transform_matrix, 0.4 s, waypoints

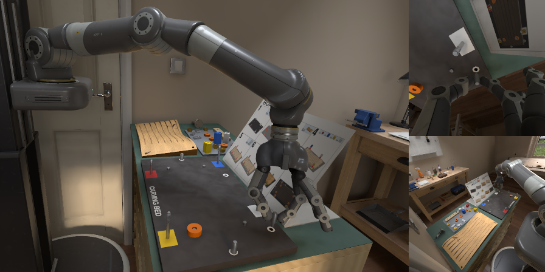R 602 -571 71, -4 -18 -98, 87 -50 6, 10, tips 0 -18 176, 30 105 171, 0 15 178, -30 105 171. Base. Camera 257 -969 407, 34 89 -32, 94 -32 9
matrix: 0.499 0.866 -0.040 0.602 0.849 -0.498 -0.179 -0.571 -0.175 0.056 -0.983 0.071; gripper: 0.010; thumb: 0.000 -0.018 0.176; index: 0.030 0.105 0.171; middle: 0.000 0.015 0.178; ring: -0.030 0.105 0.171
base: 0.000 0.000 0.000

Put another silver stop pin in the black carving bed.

matrix: 0.497 0.867 -0.042 0.604 0.850 -0.496 -0.179 -0.569 -0.176 0.053 -0.983 0.064; gripper: 0.000; thumb: 0.000 -0.013 0.174; middle: 0.000 0.008 0.175
